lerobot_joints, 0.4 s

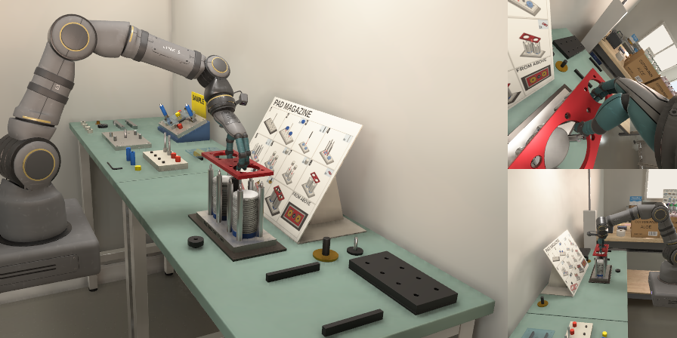R joints -21 18 -23 93 -32 72 99, 484 -95 1024, 0 0 -100, 0 -100 0, 49, tips 13 8 105, 20 69 105, 6 69 105. Torso joints 525. Base. Camera 8 -1090 1340, 44 85 -29, 89 -46 3
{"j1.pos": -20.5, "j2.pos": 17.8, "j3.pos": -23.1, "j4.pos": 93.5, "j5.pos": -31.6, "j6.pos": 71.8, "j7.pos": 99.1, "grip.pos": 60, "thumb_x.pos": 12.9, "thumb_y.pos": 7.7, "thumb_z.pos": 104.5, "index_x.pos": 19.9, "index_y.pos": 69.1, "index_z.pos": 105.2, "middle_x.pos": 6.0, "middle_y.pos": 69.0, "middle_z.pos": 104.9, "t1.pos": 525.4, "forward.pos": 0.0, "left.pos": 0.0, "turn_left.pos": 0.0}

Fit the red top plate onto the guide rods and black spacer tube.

{"j1.pos": -20.4, "j2.pos": 18.9, "j3.pos": -23.1, "j4.pos": 96.1, "j5.pos": -31.8, "j6.pos": 68.6, "j7.pos": 101.0, "grip.pos": 42, "thumb_x.pos": 13.7, "thumb_y.pos": 24.7, "thumb_z.pos": 102.6, "index_x.pos": 19.5, "index_y.pos": 60.5, "index_z.pos": 104.4, "middle_x.pos": 5.4, "middle_y.pos": 60.8, "middle_z.pos": 103.2, "t1.pos": 525.5, "forward.pos": 0.0, "left.pos": 0.0, "turn_left.pos": 0.0}
